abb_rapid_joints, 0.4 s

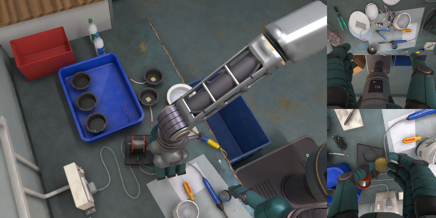R joints 16 48 1 81 -27 48 -77, 765 -395 876, 0 0 -100, 19 98 0, 46, tips 0 -39 232, 37 36 234, 0 36 234, -37 35 234. L joints -44 42 -27 95 -1 54 113, 650 -59 1068, 0 0 -100, 0 -100 0, 202, tips 0 120 232, 37 -117 234, 0 -117 234, -37 -117 234. Torso joints 111. Camera 950 -197 1867, -25 -35 -90, -90 42 8
T_ROB_R: MoveAbsJ [15.5,47.8,1.0,81.2,-27.0,48.5,-76.7], vmax, fine, tool0;
T_ROB_R: g_MoveTo 46.0;
T_ROB_R: Set_thumb [0.0,-38.7,231.5];
T_ROB_R: Set_index [36.8,35.6,233.9];
T_ROB_R: Set_middle [0.0,35.6,234.3];
T_ROB_R: Set_ring [-36.8,34.7,234.0];
T_ROB_L: MoveAbsJ [-44.4,41.9,-26.6,94.9,-1.3,54.2,113.5], vmax, fine, tool0;
T_ROB_L: g_MoveTo 201.7;
T_ROB_L: Set_thumb [0.0,119.6,231.8];
T_ROB_L: Set_index [36.8,-116.9,234.5];
T_ROB_L: Set_middle [0.0,-116.9,234.5];
T_ROB_L: Set_ring [-36.8,-116.9,234.5];
Set_torso [110.7];

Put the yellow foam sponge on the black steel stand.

T_ROB_R: MoveAbsJ [17.5,48.0,0.7,81.8,-27.6,46.8,-78.5], vmax, fine, tool0;
T_ROB_R: g_MoveTo 44.5;
T_ROB_R: Set_thumb [0.0,-38.5,231.5];
T_ROB_R: Set_index [36.9,35.7,233.9];
T_ROB_R: Set_middle [0.0,34.7,234.0];
T_ROB_R: Set_ring [-36.9,34.2,234.0];
